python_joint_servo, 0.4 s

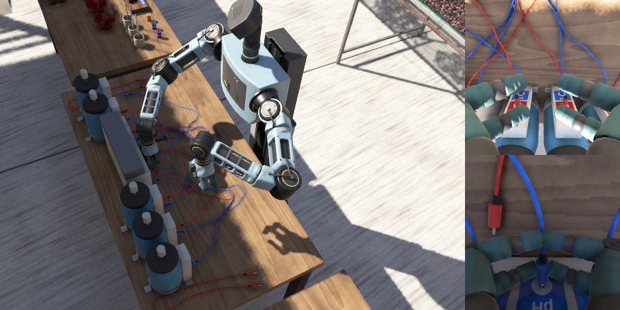R joints 57 14 -73 78 -123 89 148, 486 -30 33, 1 0 -100, -2 100 0, 0, tips 19 -5 107, 19 5 107, -19 11 107, -19 -12 107. L joints 56 71 -42 125 -90 108 139, 382 290 242, 0 0 -100, 0 100 0, 26, tips 19 21 109, 19 -21 109, -19 -21 109, -19 21 109. Torso joints 723. Base. Camera 755 1122 1626, -30 -52 -80, -89 45 5
right.servo_j([0.999, 0.253, -1.283, 1.357, -2.145, 1.559, 2.577])
right.gripper.move(0.000)
right.move_thumb(0.019, -0.005, 0.107)
right.move_index(0.019, 0.005, 0.107)
right.move_middle(-0.019, 0.011, 0.107)
right.move_ring(-0.019, -0.012, 0.107)
left.servo_j([0.971, 1.247, -0.734, 2.185, -1.573, 1.884, 2.429])
left.gripper.move(0.026)
left.move_thumb(0.019, 0.021, 0.109)
left.move_index(0.019, -0.021, 0.109)
left.move_middle(-0.019, -0.021, 0.109)
left.move_ring(-0.019, 0.021, 0.109)
torso.move(0.723)
base.move(0.000, 0.000, 0.000)

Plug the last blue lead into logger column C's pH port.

right.servo_j([1.028, 0.201, -1.276, 1.226, -2.135, 1.533, 2.505])
right.move_thumb(0.019, 0.007, 0.096)
right.move_index(0.019, -0.013, 0.089)
right.move_middle(-0.019, -0.008, 0.090)
right.move_ring(-0.019, 0.007, 0.090)
left.servo_j([0.973, 1.237, -0.739, 2.171, -1.580, 1.888, 2.423])
left.move_index(0.019, -0.022, 0.109)
